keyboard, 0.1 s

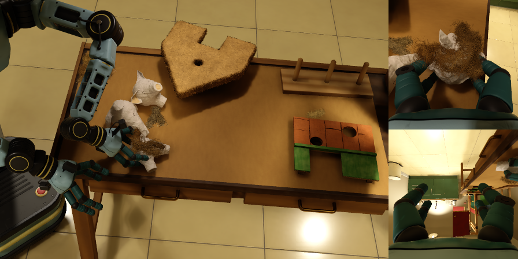R -172 1198 799, 81 59 -4, 5 0 100, 90, tips 19 -53 132, 19 53 131, -19 53 131, -19 -53 131. L -79 1304 1024, 80 59 16, 20 0 -98, 64, tips 19 40 131, 19 -40 132, -19 -34 131, -19 35 131. Camera 1342, 5 76 65, 100 -7 0

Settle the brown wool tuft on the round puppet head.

L> r7 s3 k3 l2 x15
